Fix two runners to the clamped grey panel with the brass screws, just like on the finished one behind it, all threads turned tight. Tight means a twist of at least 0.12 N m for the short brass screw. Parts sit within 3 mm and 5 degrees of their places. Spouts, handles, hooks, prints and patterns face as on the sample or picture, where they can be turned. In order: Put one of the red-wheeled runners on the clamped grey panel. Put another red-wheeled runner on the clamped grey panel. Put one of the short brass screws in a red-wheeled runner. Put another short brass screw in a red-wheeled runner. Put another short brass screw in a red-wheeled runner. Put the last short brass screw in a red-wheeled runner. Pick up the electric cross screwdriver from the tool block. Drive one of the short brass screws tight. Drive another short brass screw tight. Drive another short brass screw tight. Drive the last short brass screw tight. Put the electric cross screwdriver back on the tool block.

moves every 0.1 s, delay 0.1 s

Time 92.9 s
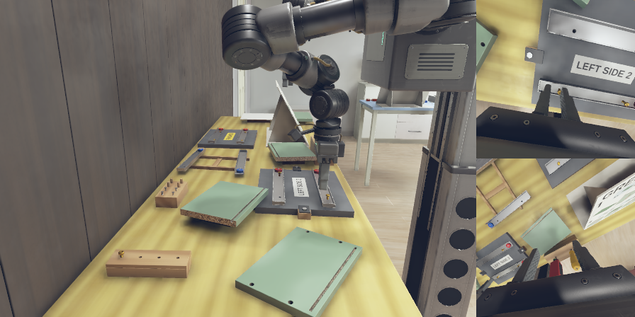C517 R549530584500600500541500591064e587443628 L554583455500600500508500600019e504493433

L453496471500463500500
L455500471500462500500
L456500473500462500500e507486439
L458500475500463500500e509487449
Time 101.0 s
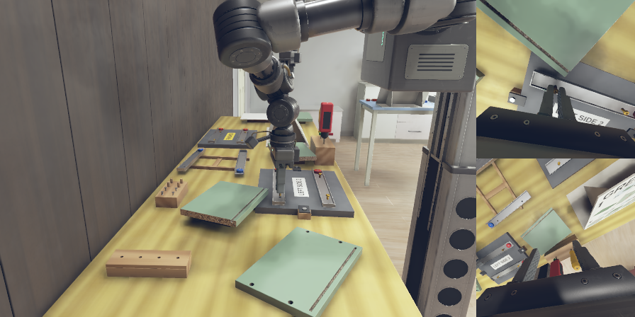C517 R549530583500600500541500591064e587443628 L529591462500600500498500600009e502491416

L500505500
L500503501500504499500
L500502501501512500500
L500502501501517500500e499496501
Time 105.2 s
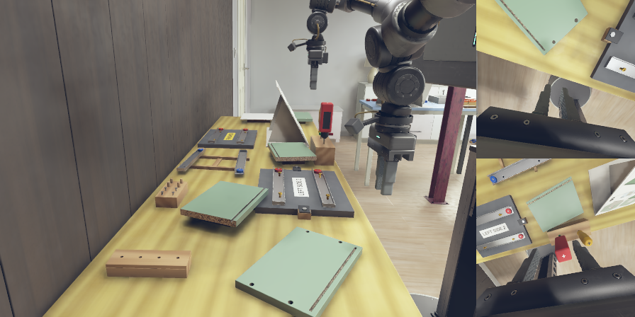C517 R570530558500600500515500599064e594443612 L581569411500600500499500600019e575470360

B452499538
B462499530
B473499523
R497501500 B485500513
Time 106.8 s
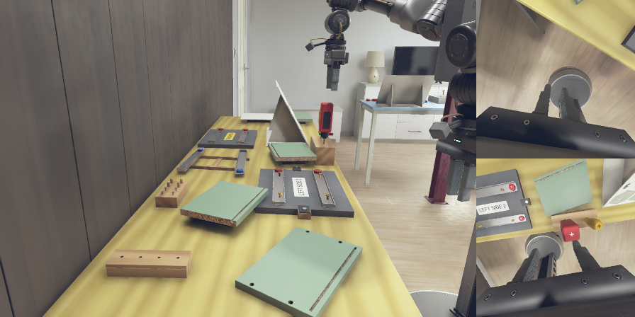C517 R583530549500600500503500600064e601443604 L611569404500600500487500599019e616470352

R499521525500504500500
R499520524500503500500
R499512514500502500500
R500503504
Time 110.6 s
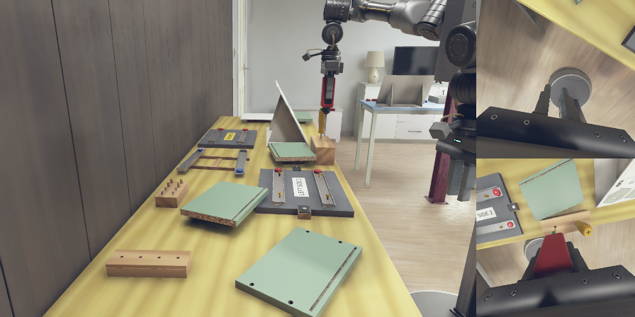C517 R582538560500600500509500600042e606455613 L611569404500600500487500599019e616470352

hold
R500499499
hold
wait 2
R498499489
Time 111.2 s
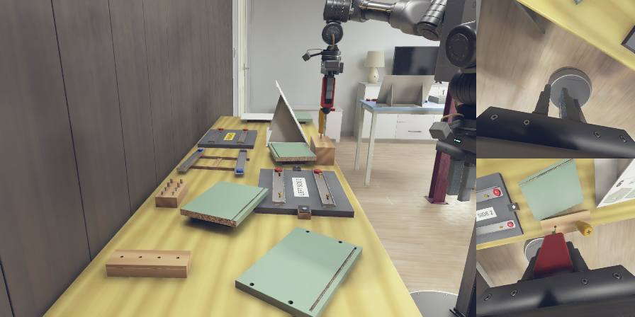C517 R582538560500600500509500600042e606454613 L610569404500600500487500599019e616470352

R494500477
R489500461
R486500449e460484453
R484504441e457485445
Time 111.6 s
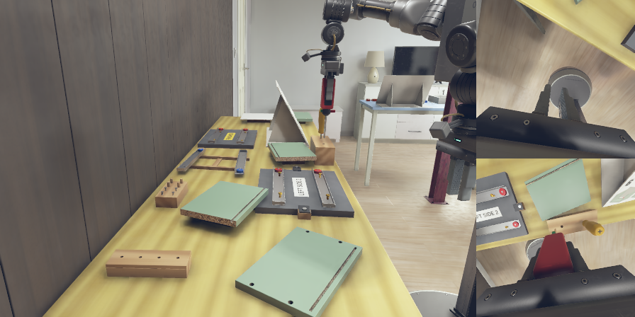C517 R580539551500600500509500600042e598451605 L611569405500600500487500599019e616470352

R484507438e459492440
R484510439e464499439
R484512440e469503439
R484514444e475507443
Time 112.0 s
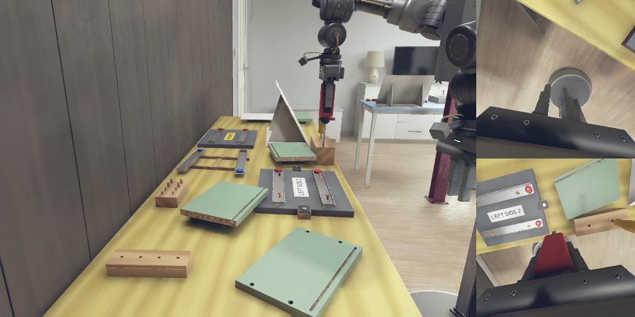C517 R572543522501600501509499600042e577448573 L611569404500600500487500599019e616470352

R486515450e481509450
R490515463
R493514476
R497508489
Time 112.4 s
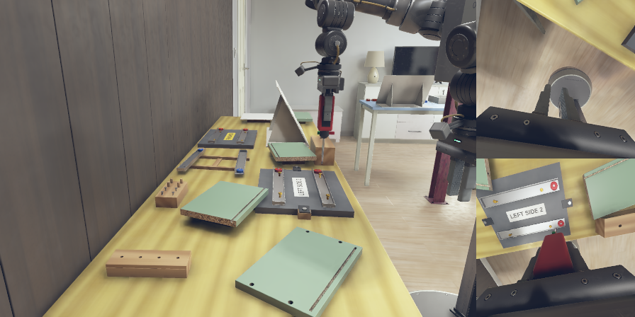C517 R567549504501600500509500600042e571452558 L610570404500600500487500599019e616470352

R499502498
hold
hold
hold
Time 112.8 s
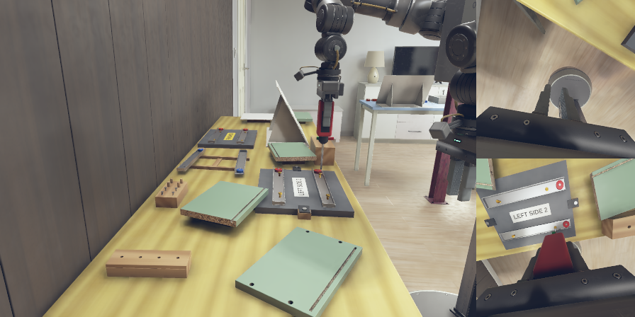C517 R566551501500600500509500600042e570454555 L611569404500600500487500599019e616470352

hold
R500498500
R500498501
hold
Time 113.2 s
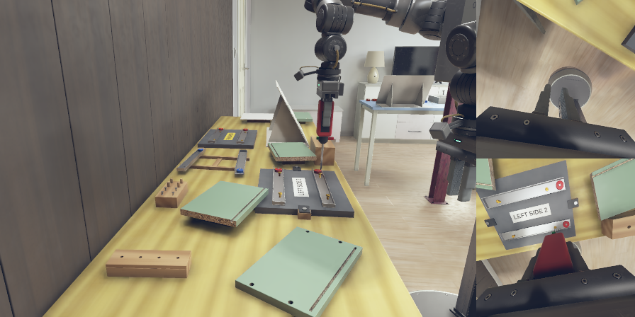C517 R566551501500600500509500600042e570454555 L611569404500600500487500599019e616470352

hold
hold
R500502500
R500508500
R501512500
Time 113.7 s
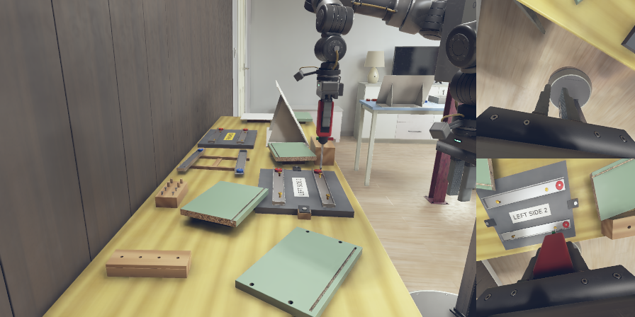C517 R566552501500600500509500600042e570454555 L611569404500600500487500599019e616470352

R500512500
R500510500
R501510500
R501509500500500500500
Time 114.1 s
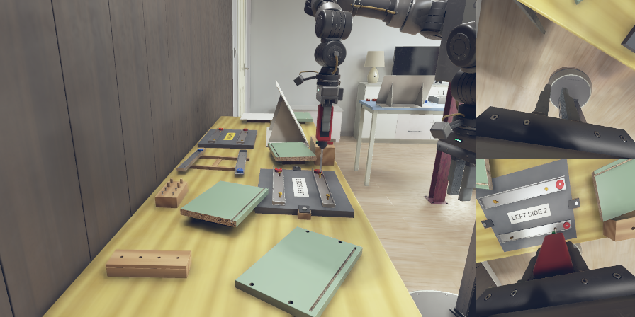C517 R566555501499600500509500600042e569457555 L611569404500600500487500599019e616470352

hold
hold
hold
hold
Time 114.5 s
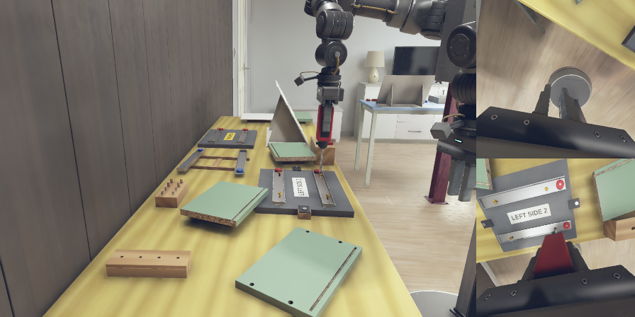C517 R566555501499600501509499600042e569457554 L611569404500600500487500599019e616470352

R500508501
R500508501
R500508501
R500508501
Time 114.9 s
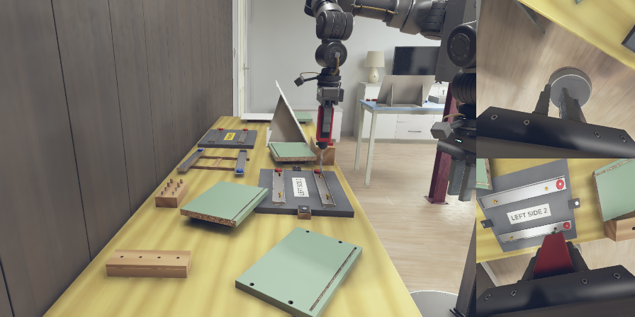C517 R566556501499600500509500600042e569457554 L611569404500600500487500599019e616470352

R500508501
R500508501
R500508501
R500508501
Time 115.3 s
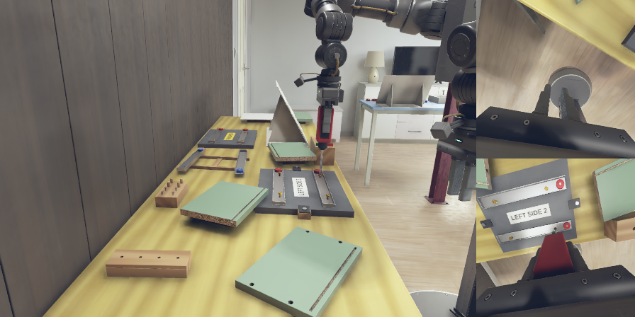C517 R566556501499600500509500600042e569457554 L611569404500600500487500599019e616470352

R500508501
R500508501
R500508501
R500509501
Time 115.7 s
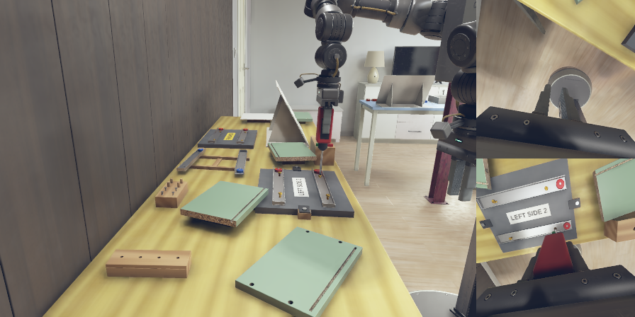C517 R566557501499600500509500600042e569458554 L611569404500600500487500599019e616470352

hold
hold
R500508501
R500508501
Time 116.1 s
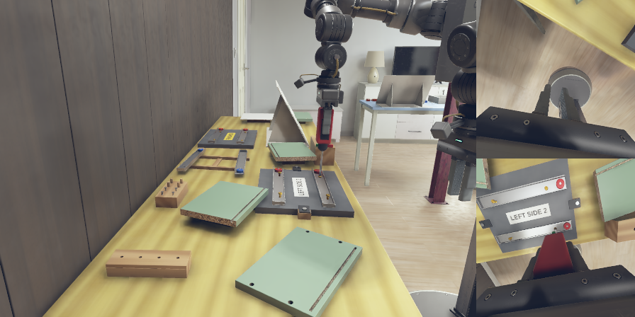C517 R566557501499600500509500600042e569458554 L611569404500600500487500599019e616470352

R500509501
hold
hold
R500508501
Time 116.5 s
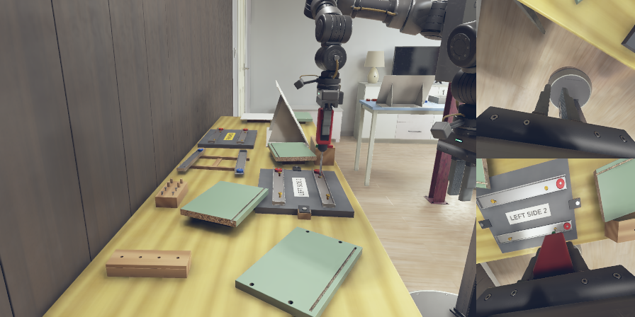C517 R566558501499600500508500600042e569459554 L611569404500600500487500599019e616470352

R500509501
hold
hold
hold
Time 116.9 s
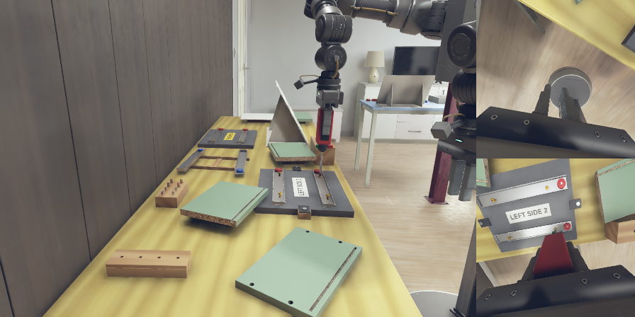C517 R566558501499600501507499600042e569459553 L611569404500600500487500599019e616470352

R500503502499500499500
R500495502499497499500
R500483501
R501472498
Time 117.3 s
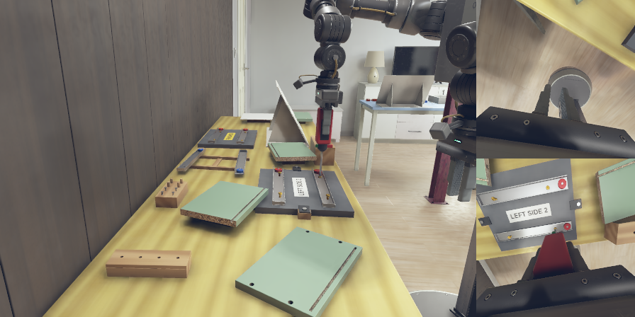C517 R566555501500600500504500600042e570457555 L610570404500600500487500599019e616470352

R501471486
R499476472501501501500
R495484457
R493491448500502500500e498494451
